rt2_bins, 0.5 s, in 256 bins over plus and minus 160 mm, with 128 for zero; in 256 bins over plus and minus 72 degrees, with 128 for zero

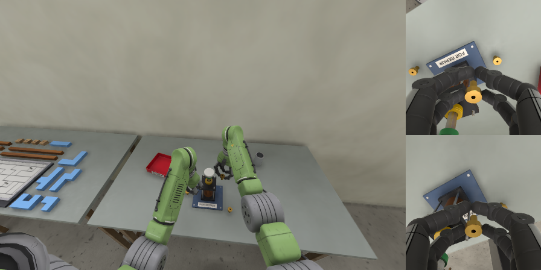R 590 -60 188, -10 6 -99, -45 -89 -1, 0, tips 19 -10 143, 18 5 142, -18 17 146, -18 -18 146. L 492 97 187, 11 -6 -99, 46 89 0, 0, tips 18 9 143, 18 -6 142, -18 -17 146, -18 18 146. Base. Camera 119 9 847, 76 7 -64, 10 -100 0

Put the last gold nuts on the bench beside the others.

0 111 98 75 128 128 63 255 128 128 128 128 128 128 128 128 128 128 128 128 122 158 75 128 128 64 255 128 128 128 128 128 128 128 128 128 128 128 128 128 128 128
